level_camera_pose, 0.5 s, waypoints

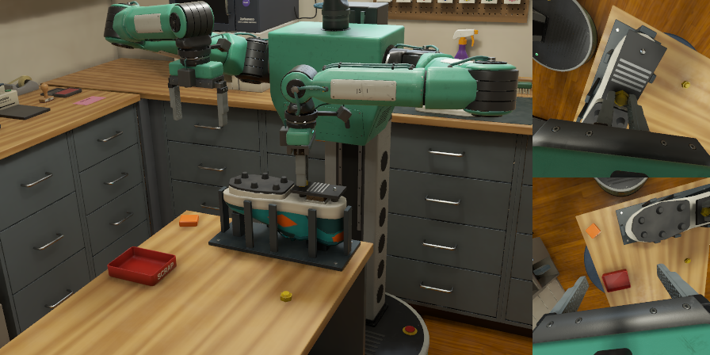R -161 389 1332, 0 100 0, 87 0 -49, 110. L 59 521 1281, 0 100 -1, -20 -1 -98, 21. Base. Camera 1547, -1 37 93, 100 4 0
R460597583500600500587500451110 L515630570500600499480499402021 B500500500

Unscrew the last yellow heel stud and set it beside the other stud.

L515630570500600500583500444000
